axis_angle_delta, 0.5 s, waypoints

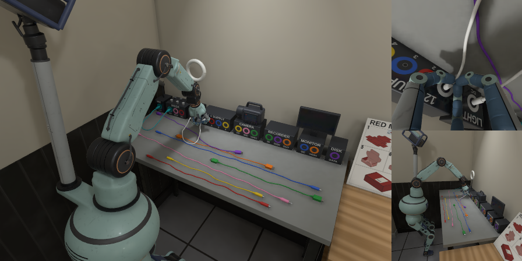R 619 41 37, 34 -1 -94, -9 99 -5, 2, tips 0 -12 133, 4 4 133, -7 6 132. Base. Camera -436 -607 786, 70 46 -54, 52 -85 -4

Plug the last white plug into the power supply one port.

position: 0.2 0.0 0.1; rotation: 0.06 -0.95 0.30 0.7; gripper: 0.7; thumb: 0.0 1.6 -1.2; index: -2.1 -1.4 -2.1; middle: 1.6 -1.2 -1.6
base: 0.0 0.0 0.0
